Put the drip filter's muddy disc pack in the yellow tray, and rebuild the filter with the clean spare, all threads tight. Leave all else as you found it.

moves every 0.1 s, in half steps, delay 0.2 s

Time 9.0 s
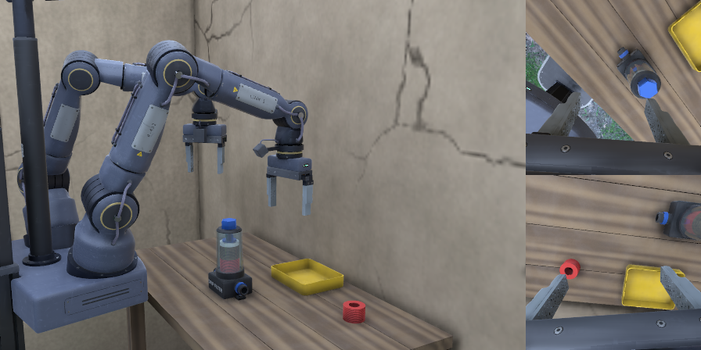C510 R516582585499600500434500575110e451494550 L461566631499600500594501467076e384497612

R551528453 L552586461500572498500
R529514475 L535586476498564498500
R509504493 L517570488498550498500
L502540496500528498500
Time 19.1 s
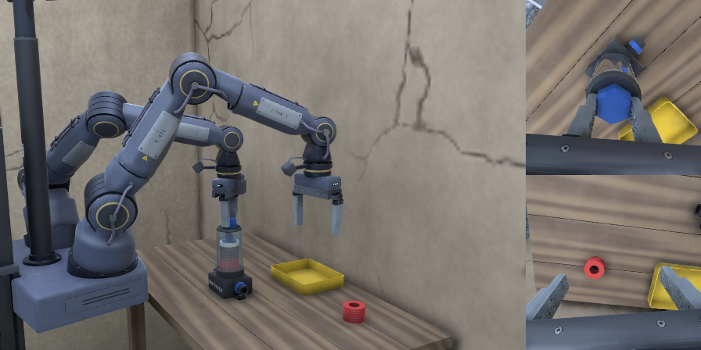C510 R530589574500600500434500575110e461500551 L475599621500600500525500597037e403522594

L494498497500380502500e502506498
L494498497500382502500e502504500
L494498497500382502500e502504500
L494498495500380502500e502500502
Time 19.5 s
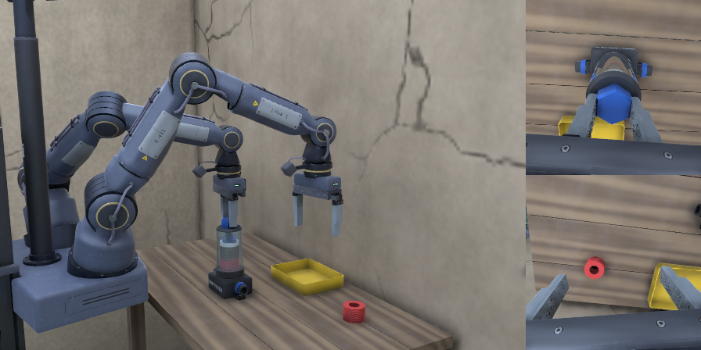C510 R530589574500600500434500575110e461500551 L475599621501600500445500584037e403522594

L496498496500380502500e503498506
L496498496500382502500e504500504
L496498496500382502500e504502502
L496498496500382502500e504502502
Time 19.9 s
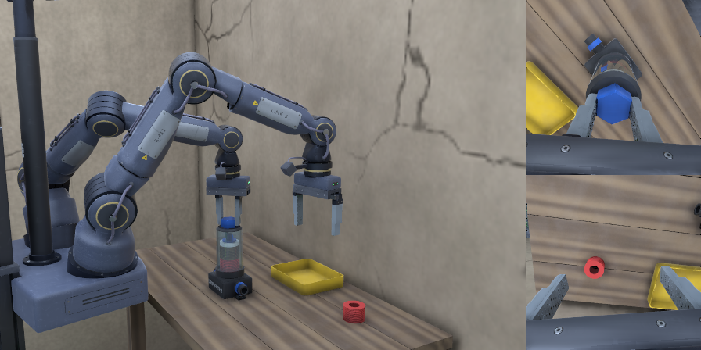C510 R530589574500600500434500575110e461500551 L475599621500600500401500513037e403522594

L496498496498388500516e504502502
L498498496498430500500
hold
hold
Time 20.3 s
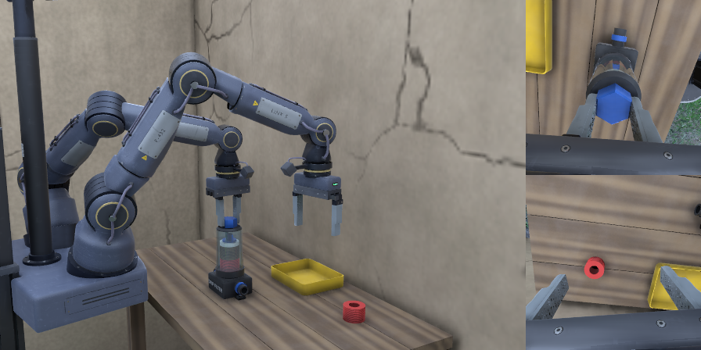C510 R530589574500600500434500575110e461500551 L475599621500600500417500444037e403522594

hold
hold
L496498502500500500500
hold
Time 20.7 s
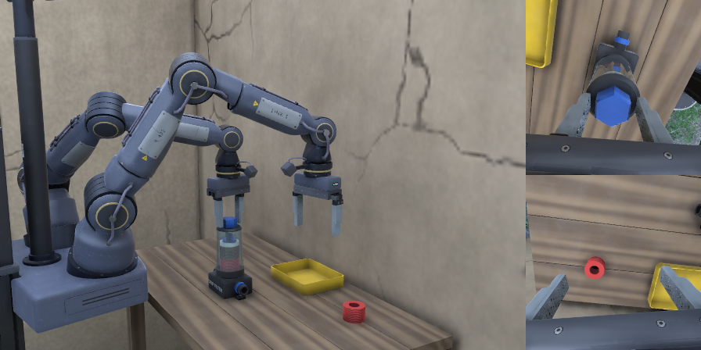C510 R530589573500600500434500575110e461500551 L475598620500600500424500435053e403522594

hold
hold
L496500500500546500500
L496500500500594500500e499480524
L498498502500614500500
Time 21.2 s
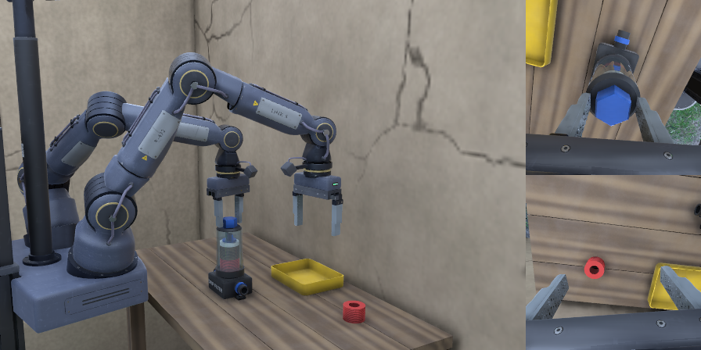C510 R530589574500600500434500575110e461500551 L475598620500600500424500435053e403522594

L498498502500616500500
L498498500500616500500
L496498500500618500500e500478534
L498498500500616500500e501484526
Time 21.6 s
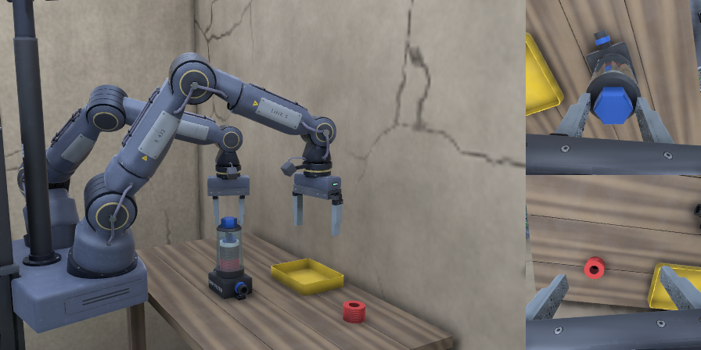C510 R530589574500600500434500575110e461500551 L475599620500600500400500501053e403518599

L498498500500618500500e501494512
L498498500500616500500e502502500
L496498500500616500500e502502500
L496498500500620500500e502500500
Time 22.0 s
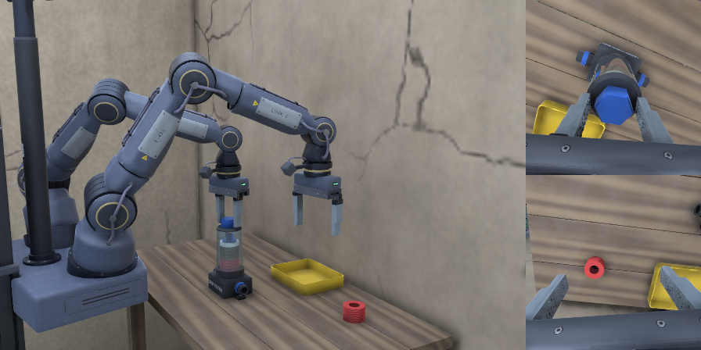C510 R530589574500600500434500575110e461500551 L475599620500600500435500576053e402515603

L496500500500618500500e502502500
L498498500500614500500e502504496
L498498502500616500500e502502502
L498498500500618500500e502500502
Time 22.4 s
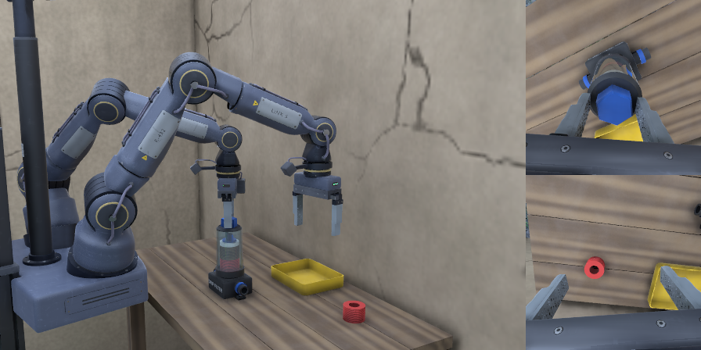C510 R530589574500600500434500575110e461500551 L475599620500600500513500599053e402514604

L496500502500618500500e502504498
L496498500500616500500e502502500
L496498500500618500500e502500502
L498498500500618500500e502502500
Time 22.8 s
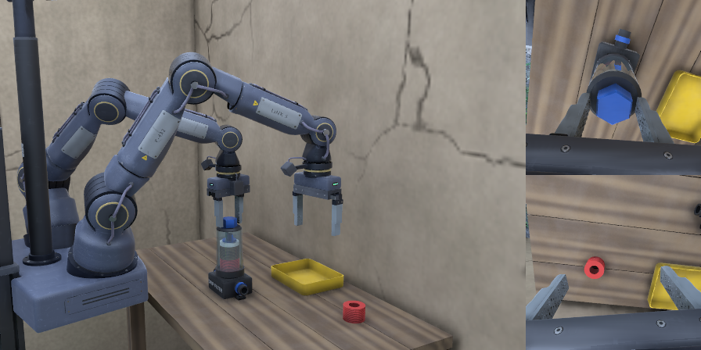C510 R530589574500600500434500575110e461500551 L475599620500600500582500558053e402515603

L498498500500612500476
L498498500500570500500
L498498502498528500500
hold
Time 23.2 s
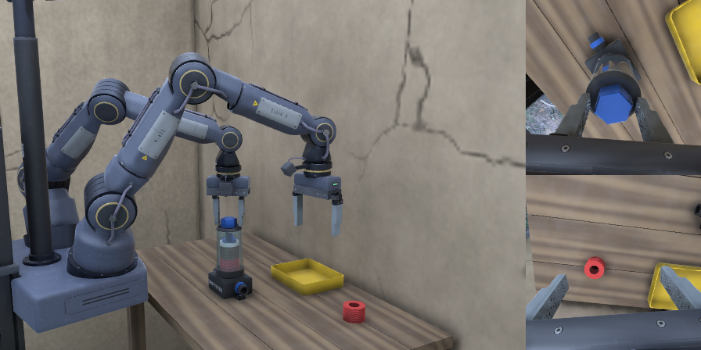C510 R530589574500600500434500575110e461500551 L475599620500600500598500479053e402514604

hold
L498498500500498498500
hold
hold
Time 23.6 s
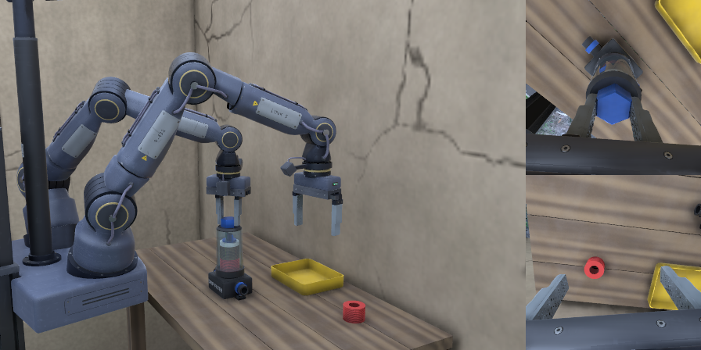C510 R530589574500600500434500575110e461500551 L475599620499600500594501466037e403514606

L498498500500452498500
L498498500500404498500
L498498500500382498500
L498498500502380498500
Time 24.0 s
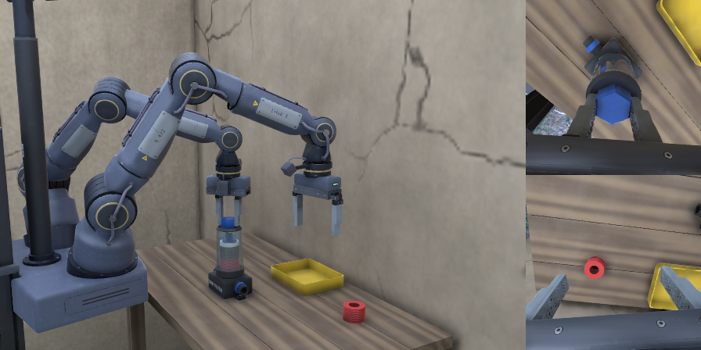C510 R530589574500600500434500575110e461500551 L475599620499600500598500478037e402514605

L496498500502380500500
L496498500502382500500
L496498500502380500500
L496498500502382500500e504516484
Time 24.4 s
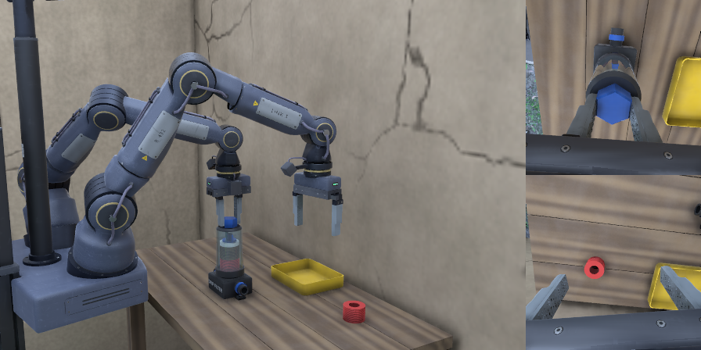C510 R530589574500600500434500575110e461500551 L475598620500600499581500558037e403519598

L496498500502380500500e503506494
L494498499502380500500e502504498
L494498497502382500500e502502500
L494498497500380502500
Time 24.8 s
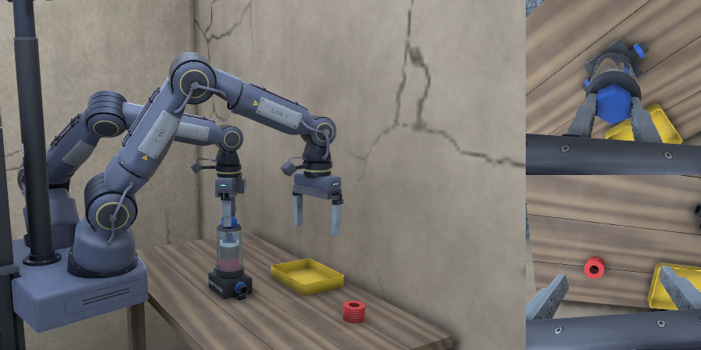C510 R530589574500600500434500575110e461500551 L475598621500600500508500600037e403522594

L494498497500380502500e502502500
L494498497500380502500e502502502
L494498495500382502500e502500502
L496498496500382502500e502500502
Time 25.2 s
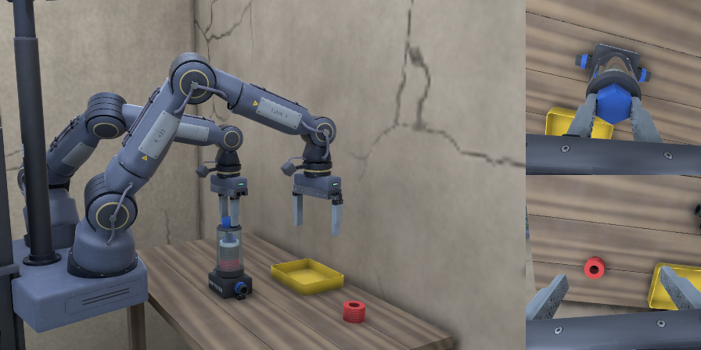C510 R530589574500600500434500575110e461500551 L475598621501600500430500571037e403522594

L496498496500380502500e504500504
L496498496500382502500e502500504
L496498496500382500500e502500504
L498498496500380500500e502502500
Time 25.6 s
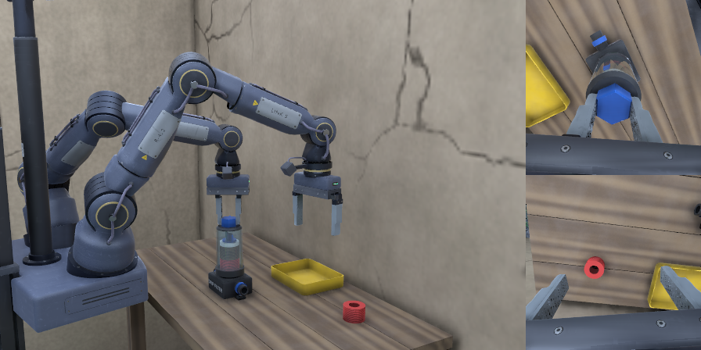C510 R530589574500600500434500575110e461500551 L475598621500600500400500494037e403522594

L498498496498380500500e504502502
L498498496498390500516e504504500
L498498496498430500500
L498498496498470500500
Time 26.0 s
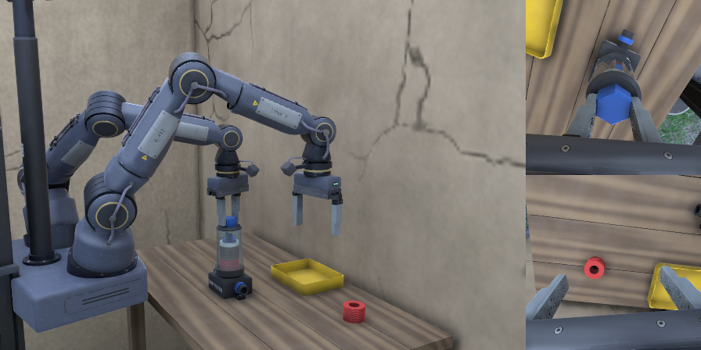C510 R530589574500600500434500575110e461500551 L475598621500600500439500420037e403522594

hold
hold
L498498502500502500500
hold
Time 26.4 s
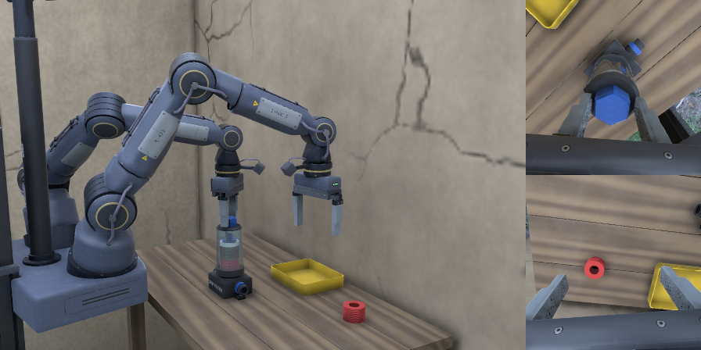C510 R530589573500600500434500575110e461500551 L475598620500600500468500405053e403523593

hold
hold
L496500500500548500500
L496500500500596500500
L498498502500620500500e499474530
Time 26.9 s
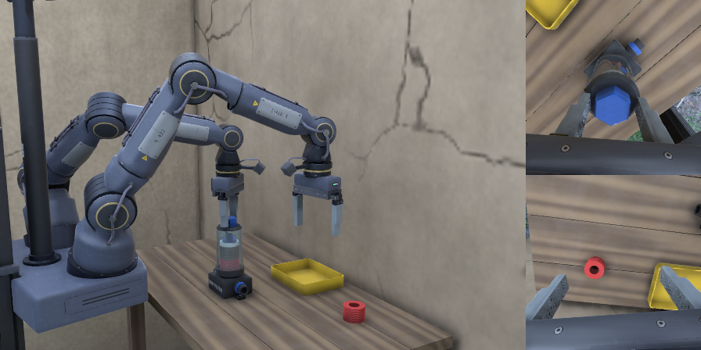C510 R530589574500600500434500575110e461500551 L475598620500600500467500406053e403522594

L498498502500622500500
L498498500498622500500
L496498500500622500500e498478534
L496498500500624500500e499486524
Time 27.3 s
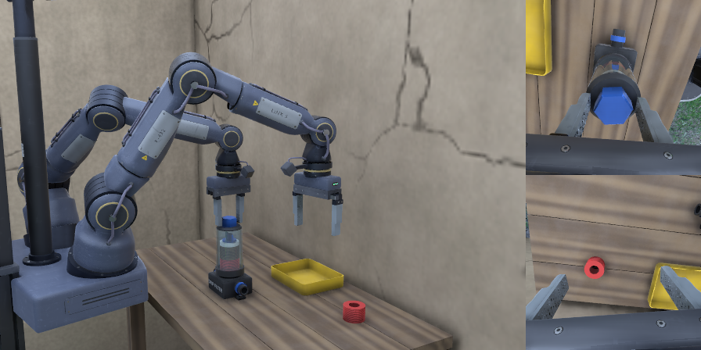C510 R530589574500600500434500575110e461500551 L475598620500600500411500455053e403518599

L498498500500622500500e501494512
L498498500500622500500e504500504
L498498502500624500500e502502500
L496498500500624500500e502502498
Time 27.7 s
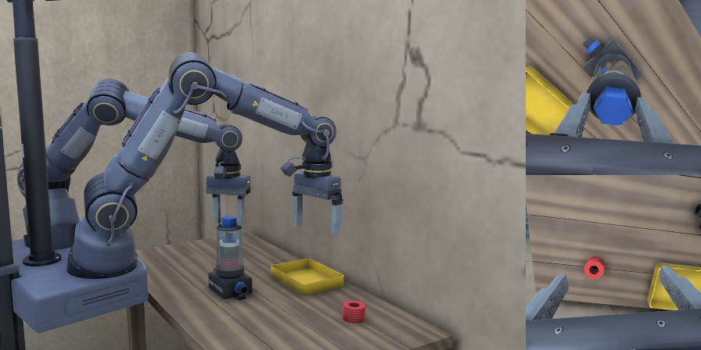C510 R530589574500600500434500575110e461500551 L475598620500600500404500528053e402515603

L496498500500622500500e502500500
L496498500500622500500e502502500
L496500502500622500500e502504498
L498500500500620500500e502502502
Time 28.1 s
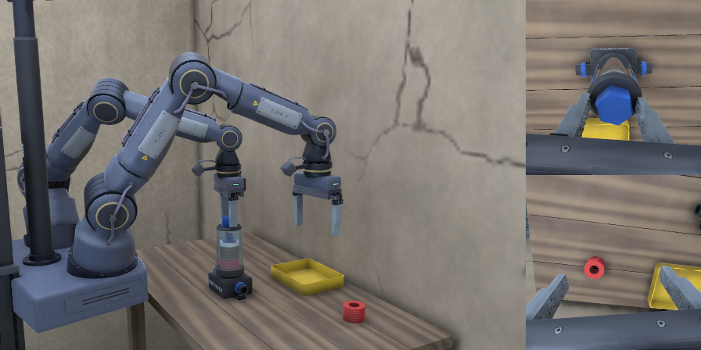C510 R530589574500600500434500575110e461500551 L475598620500600500471500596053e402514603

L498498500500622500500e504502502
L498498502500622500500e502502498
L496498500500624500500e502502500
L496498500500620500500e502500502
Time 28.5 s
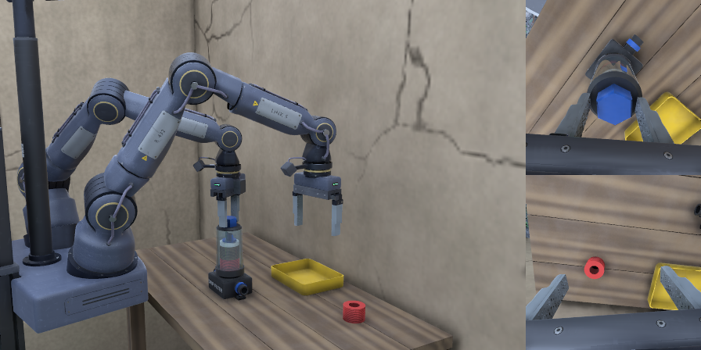C510 R530589574500600500434500575110e461500551 L475598620500600500554500584053e402514604

L496498500500624500500e502502500
L498498500500622500500e502502498
L498500500500624500500e502502502
L498498502500622500500e502502500
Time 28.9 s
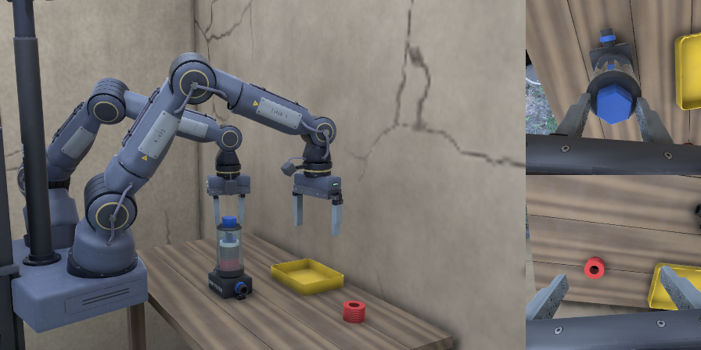C510 R530589574500600500434500575110e461500551 L475598620500600500599500513053e402514604

L496498502500614500476
L496498500500572500500
L498498500500528500500
hold
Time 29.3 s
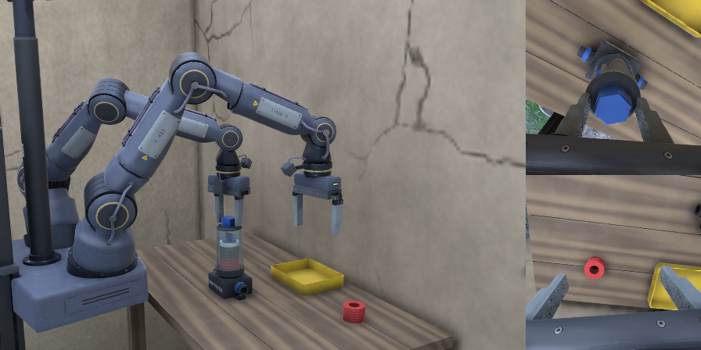C510 R530589574500600500434500575110e461500551 L475598620500600500574500433053e402514604

hold
L498498498498500498500
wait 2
L498498498498452498500
L498498498500404498500
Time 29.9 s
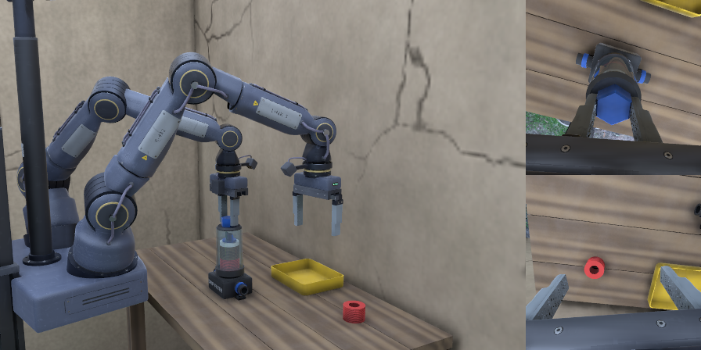C510 R530589574500600500434500575110e461500551 L475598621499600500565501424037e402513605

L498498498500380498500
L498496500500378498500
L498496500500380498500
L498496500500376498500
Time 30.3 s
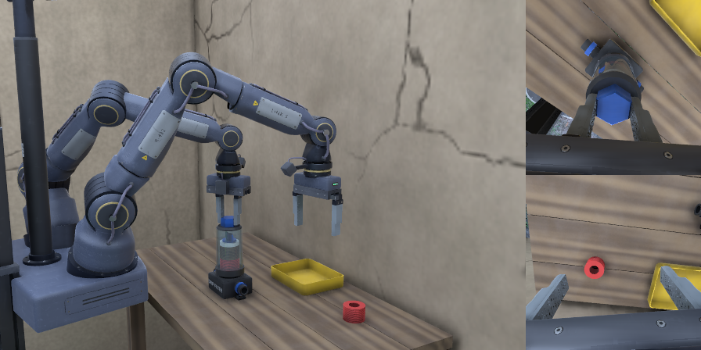C510 R530589574500600500434500575110e461500551 L475598621499600500595501469037e403516601

L498496500502380498500
L496494500502380498500e502516482
L496494500502380500500e500504496
L496494500502380500500e500500500
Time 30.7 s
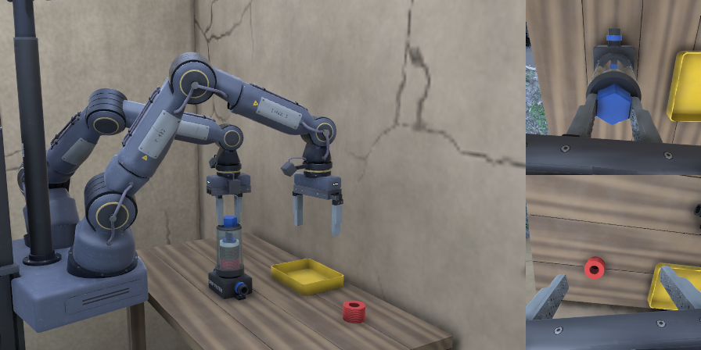C510 R530589574500600500434500575110e461500551 L475598621500600499585501552037e403521595

L496494500502378500500e500498502
L496492498502380500500
L496492498502380500500e500502500
L496492498502378500500e500500500
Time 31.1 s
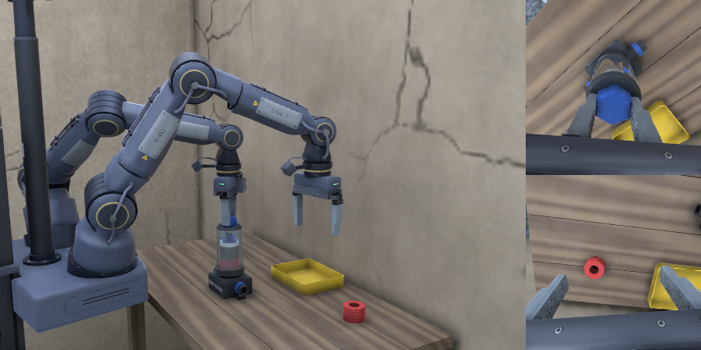C510 R530589574500600500434500575110e461500551 L475598621500600499527501596037e403521595

L496492498502380500500e502500502
L496492498500378500500e502500500
L496492498500378502500e502504498
L496492498500380502500e502500502
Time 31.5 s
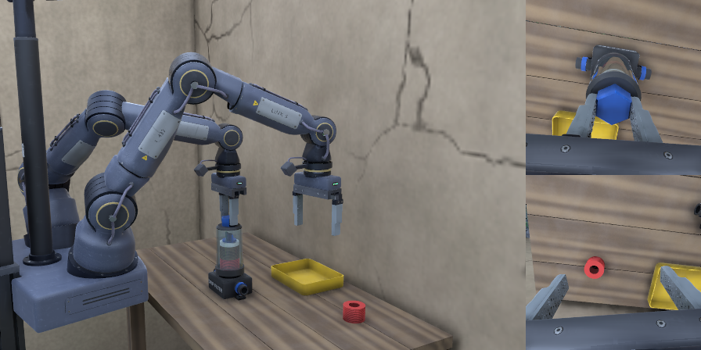C510 R530589574500600500434500575110e461500551 L475598621500600500436500577037e403522594

L496492498500380502490e502502502
L496492498500380502500e502500504
L496492496500378502500e502500504
L496492496500378502500e504502502
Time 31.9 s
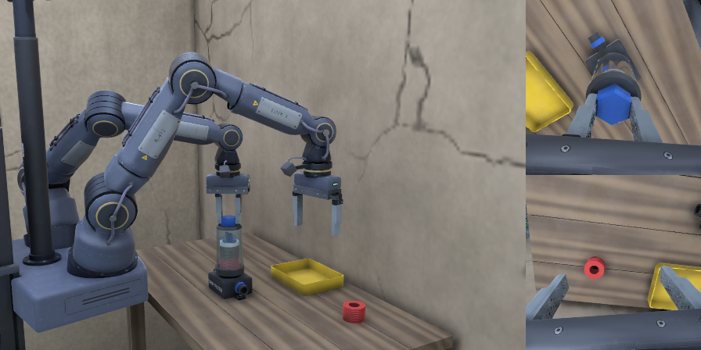C510 R530589574500600500434500575110e461500551 L475597621500600500400500501037e403522594

L498492496500380500500e504500504
L498492498500390500500e504502502
L498492498500430500500
L498494498498470500500
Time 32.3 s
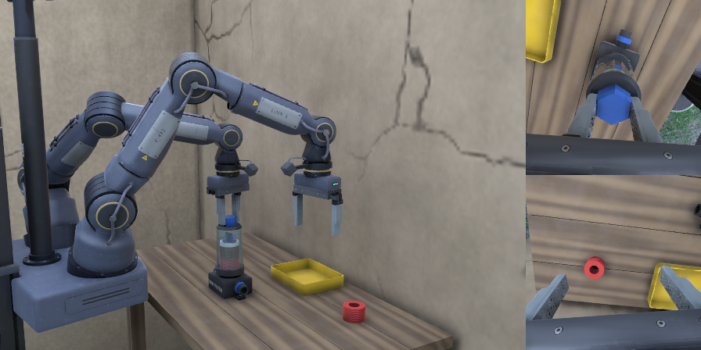C510 R530589574500600500434500575110e461500551 L475597621500600500435500424037e403522594

L498498500498494500500
hold
hold
L496470500
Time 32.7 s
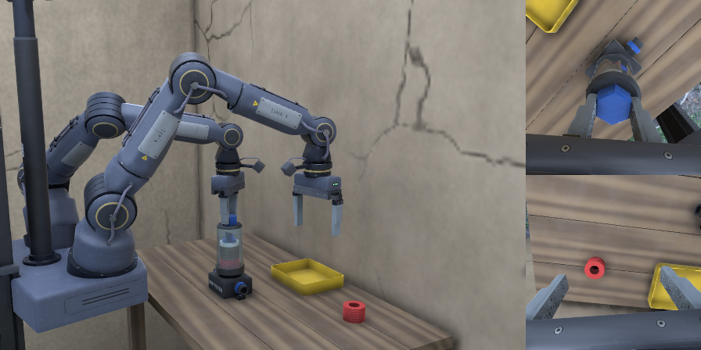C510 R530589573500600500434500575110e461500551 L475597620500600500462500407037e403522593

L496440500
L496418502
L496416500
L498410500
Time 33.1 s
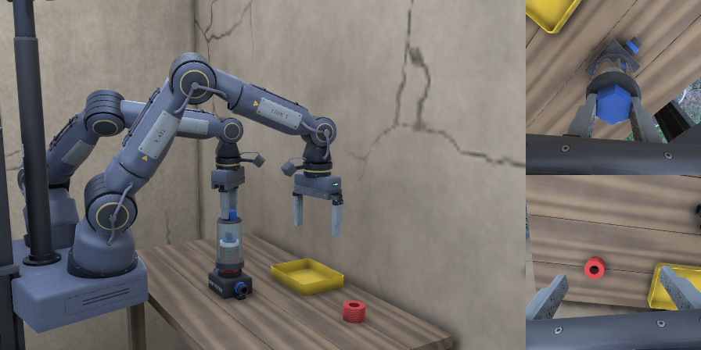C510 R530589574500600500434500575110e461500551 L475591620500600500462500407037e402520594

R494498501500504500466 L496412502
R480500514500530500500 L491422507500496500500
R463500530500558500500 L482436518500490500500
R445502544500584500500 L461458542500488500500e476470514
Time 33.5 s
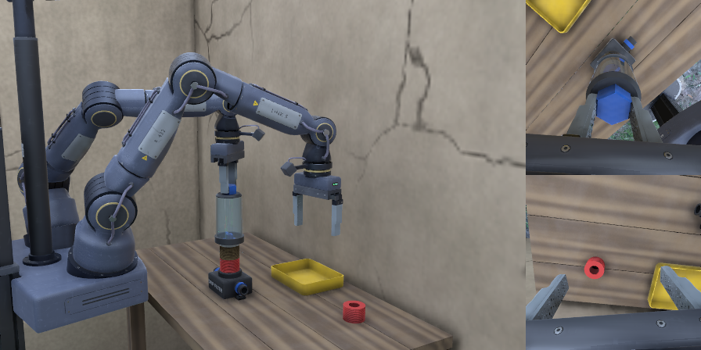C510 R529589574500600500435500576110e461500551 L475573620500600500462500407037e400516598

R434504551500602500500 L439476566500488500500e464460512
R430504557500612498500 L427490579500488500500
R430504557500614500500 L425494582500488500500
R432504555500612500500 L425498582500488500500
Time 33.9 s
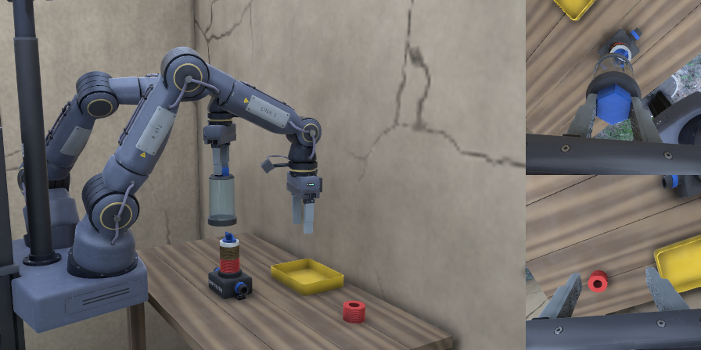C510 R520590582500600500484500599076e456496554 L468564628500600500469500405037e395509600

R430504557500614500500 L423498584502488500500
R430504557500614500500 L421498584502488500500e470472521
R430504557500612500500 L425498582500488500500e473472527
R432504557500612500500 L425498582500488500500e479476530
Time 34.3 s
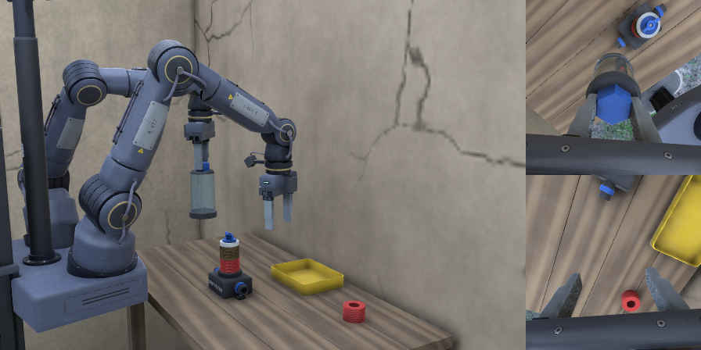C510 R506592594500600500561500579076e449493557 L453564646500600500478500402037e387503603

R430506557500614500500 L425498580500486500500e481478530
R430508555500614500500 L436498570500486500500
R432510553500610500500 L448498555500488500500
R447510543500588500500 L471498531
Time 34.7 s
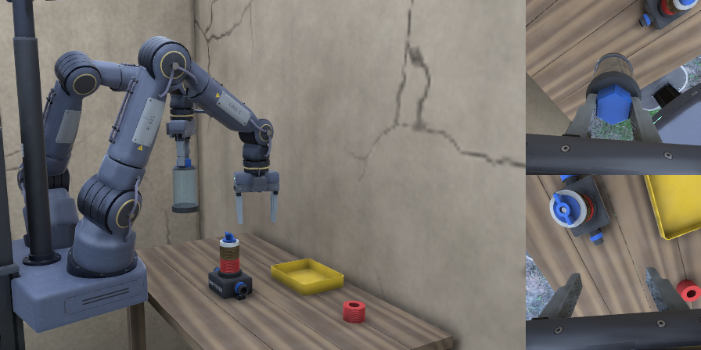C510 R492593606500600499599500512076e444491562 L438564663500600500487500401037e382497609

R465510528500562500500 L487498511
R472510519500546500500e469494545
R474510517500542500500e440494572
R474508521500544498500e422498590
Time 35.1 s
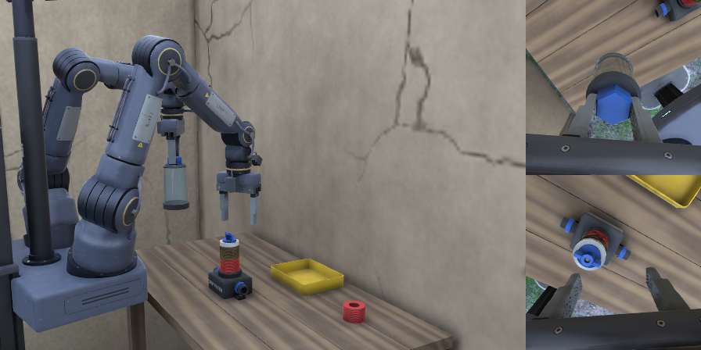C510 R481595615500600499587500451076e441490568 L431564671500600499492500400037e381495611

R474516519500554500500e412512611
R476524518500562500500e406530629
R487518513500546498500e431532595
Re467518543
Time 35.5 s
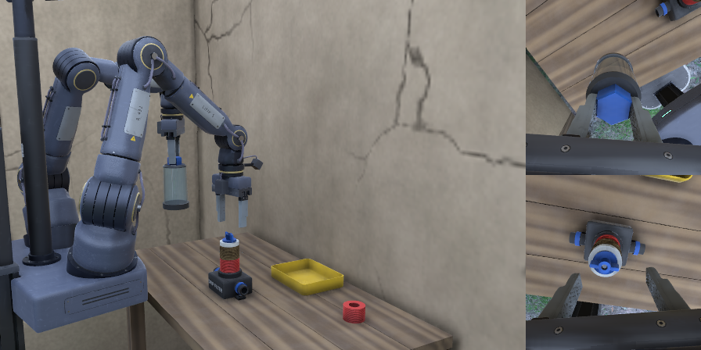C510 R476598619499600499566500424076e426490586 L431564671500600500492500400037e381495611

hold
R498498498502500500500
hold
hold
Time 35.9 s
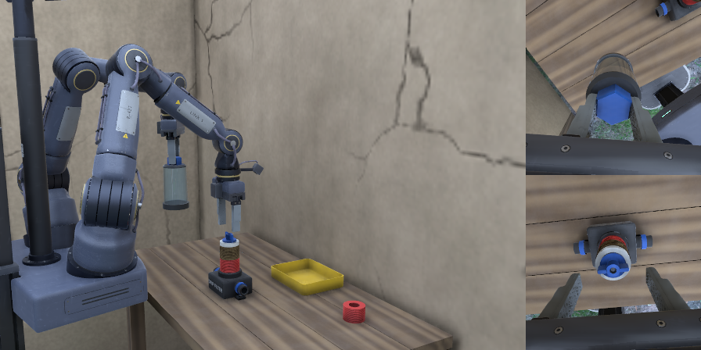C510 R475601620500600499549500413076e417494598 L431564671500600500492500400037e381496611

hold
R498500498
L500498498
R498500498
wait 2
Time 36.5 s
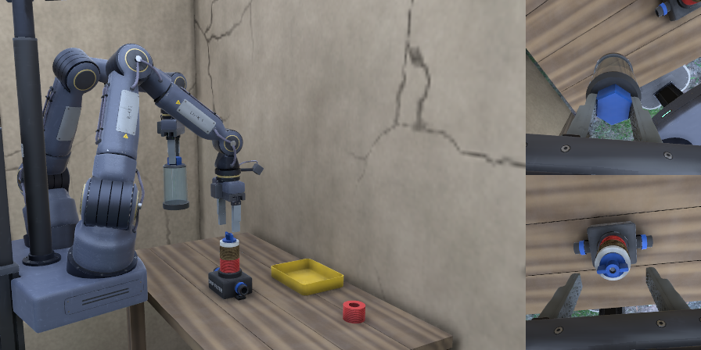C510 R475601620500600500549500413076e417494598 L431564671500600500492500400037e381496611

R498528500e503516532
R500552500500498500460e504532557
R500544500498498500460 L498500500
R498516500500498500460
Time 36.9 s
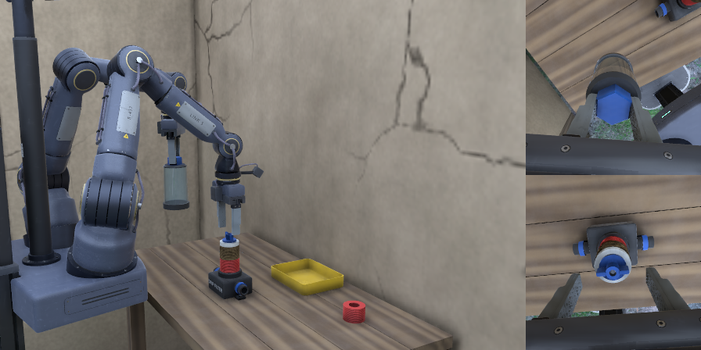C510 R475605620500600500549500413076e418495600 L431564670500600500492500400037e381496611

hold
hold
R500498498500500500467
hold
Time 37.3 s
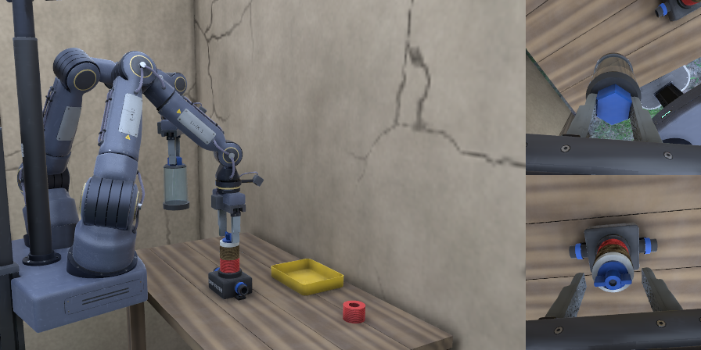C510 R475608620500600500550500413059e418498605 L431564670500600500492500400037e381496611

R500498498 L498498498
hold
hold
R500498498500500498490
hold
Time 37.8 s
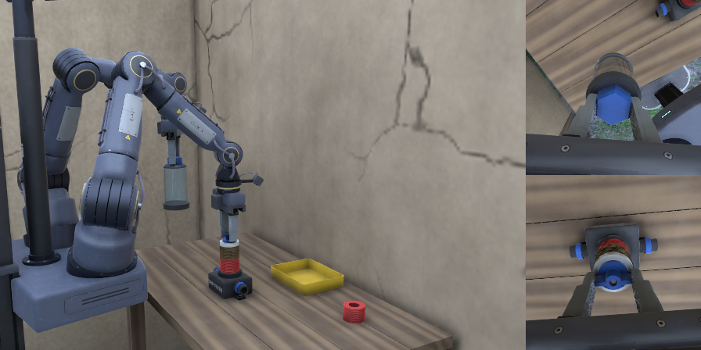C510 R475608621499600500550500413041e418498605 L431564671500600500492500400037e381496611

hold
R500498498500452500500e500500500
R500498498500404500500
R500498498500380500500
R500498498500378500500e546476447
R500498500500376500500
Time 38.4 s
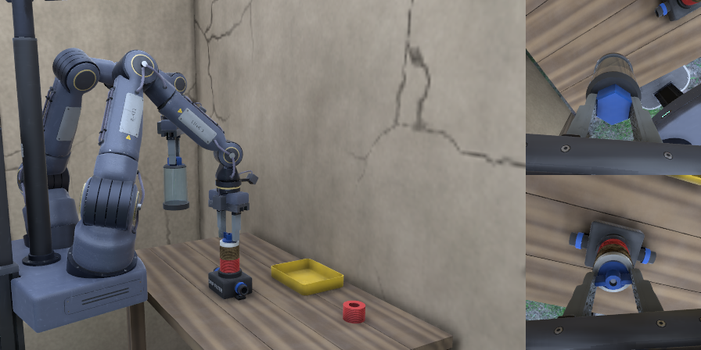C510 R475608620500600500581500441041e419497604 L431564671500600500492500400037e381496611

R498498500500378500500
R498498500500380500500
R498498500502380500500
R498498500502380500500
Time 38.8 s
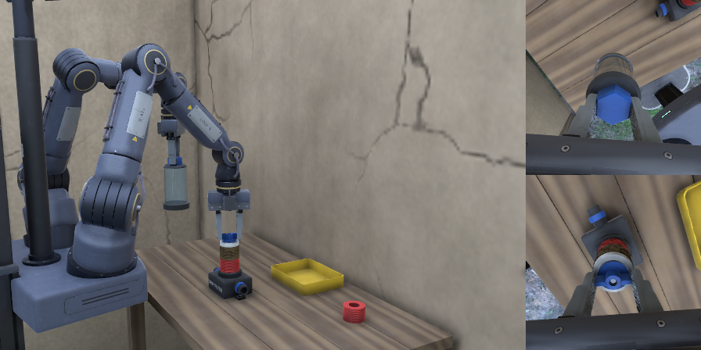C510 R475608620500600499597500526041e428493593 L432564670500600500492500400037e381496611

R496498500500378500500
R496498500500376500500
R496498500500380502500
R496498498500378502500
